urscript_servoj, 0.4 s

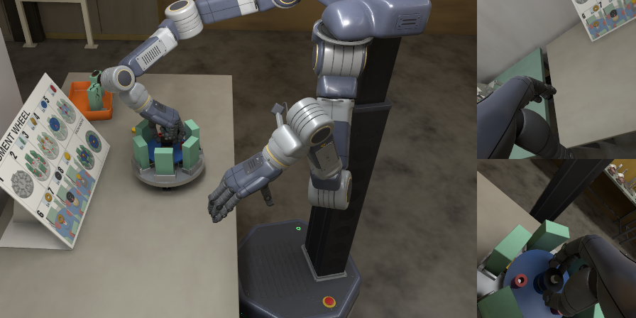R joints 1 72 -87 44 103 -103 -129, 456 -19 126, 1 0 -100, -99 12 -1, 30, tips 15 24 124, 24 69 125, 6 68 125, -10 40 63, -21 39 57. L joints 75 32 -21 120 46 -115 -22, 341 421 274, 0 0 -100, -100 0 0, 96, tips 15 12 123, 21 -106 124, 4 -106 125, -13 -107 122, -28 -104 102. Torso joints 662. Base. Camera 527 1099 987, -19 -74 -64, -98 22 4
servoj([0.0197, 1.2525, -1.5119, 0.7597, 1.7946, -1.7951, -2.2530]) # right
rq_move(176) # right
set_thumb([0.015, 0.024, 0.124]) # right
set_index([0.024, 0.069, 0.125]) # right
set_middle([0.006, 0.068, 0.125]) # right
set_ring([-0.010, 0.040, 0.063]) # right
set_little([-0.021, 0.039, 0.057]) # right
servoj([1.3112, 0.5545, -0.3612, 2.0893, 0.8036, -2.0158, -0.3805]) # left
rq_move(0) # left
set_thumb([0.015, 0.012, 0.123]) # left
set_index([0.021, -0.106, 0.124]) # left
set_middle([0.004, -0.106, 0.125]) # left
set_ring([-0.013, -0.107, 0.122]) # left
set_little([-0.028, -0.104, 0.102]) # left
set_torso([0.662])
set_base([0.000, 0.000, 0.0000])

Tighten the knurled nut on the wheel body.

servoj([0.3553, 1.1411, -1.4634, 1.1256, 1.7775, -1.4124, -1.5028]) # right
rq_move(215) # right
set_thumb([0.018, 0.044, 0.118]) # right
set_index([0.022, 0.056, 0.122]) # right
set_middle([0.006, 0.058, 0.122]) # right
set_ring([-0.010, 0.040, 0.058]) # right
set_little([-0.021, 0.040, 0.053]) # right
servoj([1.3121, 0.5551, -0.3602, 2.0896, 0.8047, -2.0167, -0.3809]) # left
